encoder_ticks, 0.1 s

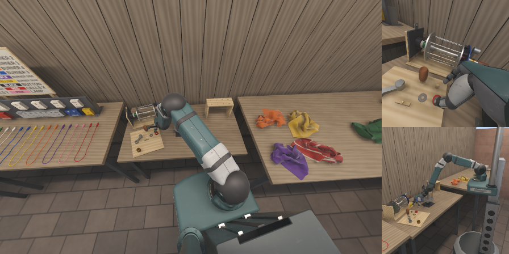R joints -23 64 91 -19 36, 647 278 90, 4 40 -91, 100 -10 0, 27, tips 15 18 124, 15 75 126, 6 44 74. Torso joints 704. Camera 10 154 926, 56 -15 -82, -26 -96 0
1791,2779,3089,1832,2460,27,15,18,124,15,75,126,6,44,74,704

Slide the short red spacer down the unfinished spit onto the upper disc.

1794,2786,3085,1829,2459,26,15,18,124,15,76,125,6,44,73,704
